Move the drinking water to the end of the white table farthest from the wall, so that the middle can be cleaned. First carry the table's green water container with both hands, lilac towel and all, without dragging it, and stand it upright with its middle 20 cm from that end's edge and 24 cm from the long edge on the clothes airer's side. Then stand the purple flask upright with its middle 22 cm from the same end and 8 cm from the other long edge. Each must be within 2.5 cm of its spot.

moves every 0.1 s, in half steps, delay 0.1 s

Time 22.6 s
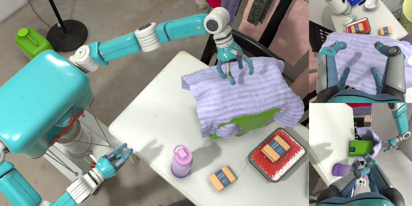C565 R466750314569518570559431459000t500521612i518500631m500525631r482500631e378788258 L571711371541576449452471417086t500550624i549500623m500451624r451500623e490709418

Rt500502498
hold
R499498501t500502498m500497499
hold
Re494490486
Re485468464
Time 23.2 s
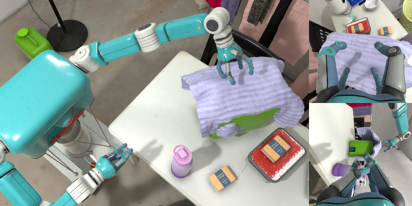C565 R466750314569518571559431459000t500521612i518500631m500525630r482500631e378788258 L571711371541576449452471417086t500550624i549500623m500451624r451500623e490709418

Re479450450
Re478442451
Re479436455
Re479436461
Re482436466
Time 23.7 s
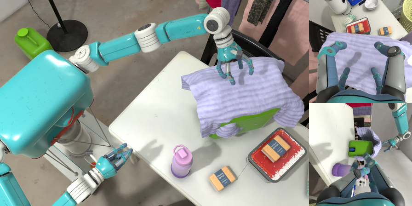C565 R466750315569518571560431459000t500521611i518500631m500525630r482500631e373774246 L571711371541576449452471417086t500550624i549500623m500451624r451500623e490709417

R497496500e485436472
R501496501499502499500e492448482 L501506499t500495500i495500500m500504500r505500500
R509496505m500497500e504470496 L505520491
R520498511501504499500 L512536487499500499500m500504500
R530498518501506499500 L518550481t500496500i495500500m500504500r505500500
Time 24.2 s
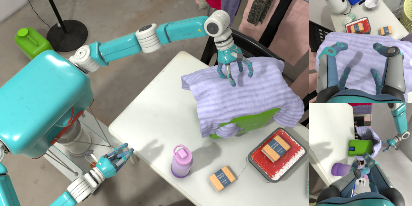C565 R467750315570518570559430459000t500521611i518500631m500525631r482500631e371760240 L572714370541576449452471417079t500546624i545500623m500453624r454500623e491710418

R536500520500508500500 L519558477t500496500i495500500m500505500r505500500
R540498522500508500500 L519556477t500496500i495500500m500505500r505500500
R540498522500508500500 L516550480t500495500i495500500m500505500r505500500
R540498522500508500500 L512538484t500495500i495500500m500505500r505500500
R542498523500508497500 L507526490t500494500i495500500m500505500r505500500
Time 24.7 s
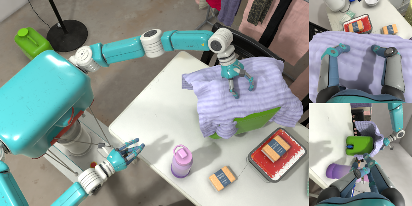C565 R478750320574517565556431454000t500521612i518500631m500525631r482500631e380757245 L577729364541575449452471418067t500540624i539500623m500460624r461500623e495719419

R540498522500508497500 L504512496t500494500i495500500m500505500r505500500
R542500523500508500500 L501506499t500494500i494500500m500506500r504500501
R543500522500510500500 L501504499t500494500i494500500m500506500r504500501
R540498522500510500500 L501504499t500494500i494500500m500506500r503500501
R540498522500508500500 L501504499t500494500i494500500m500506500r504500501
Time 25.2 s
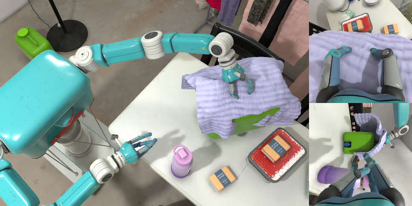C565 R490751326580516558551430450000t500521612i518500631m500525631r482500631e390759253 L578732363541575449452470418050t500531624i531500623m500467624r471500623e495721418

R542498523501508499500 L501504499t500494500i494500500m500506500r504500501
R542500523501508499500 L501504499t500494500i494500500m500507500r504500501
R542500520500508500500 L500504497t500494499i494500499m500507499r504500500
R542498520499508499500 Lt500494500i494500500m500508499r504500501
R540498522500510497500e528498540 L500504497t500494500i494500500m500508499r504500501
